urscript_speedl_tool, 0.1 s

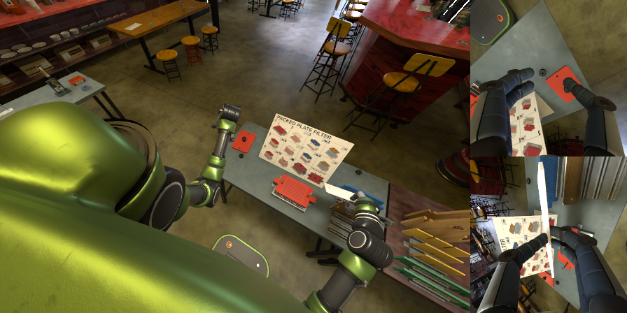R 466 620 195, 37 77 53, -29 63 -72, 0, tips 0 -7 144, 12 7 146, -12 7 146. L -43 688 591, 0 100 0, -32 0 95, 46, tips 0 32 146, 12 -31 147, -12 -31 147. Base. Camera 920, 0 84 55, 100 0 0

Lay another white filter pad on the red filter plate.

speedl(in_tool([-0.135, 0.008, 0.014, 0.62, 0.02, 0.02]), a=5) # right
rq_move(255) # right
set_thumb([0.000, 0.000, 0.000]) # right
set_index([0.000, 0.000, 0.000]) # right
set_middle([0.000, 0.000, 0.000]) # right
speedl(in_tool([0.000, 0.000, 0.000, 0.00, 0.00, 0.00]), a=5) # left
rq_move(162) # left
set_thumb([0.000, 0.000, 0.000]) # left
set_index([0.000, 0.000, 0.000]) # left
set_middle([0.000, 0.000, 0.000]) # left
set_base([0.000, 0.000, 0.00])
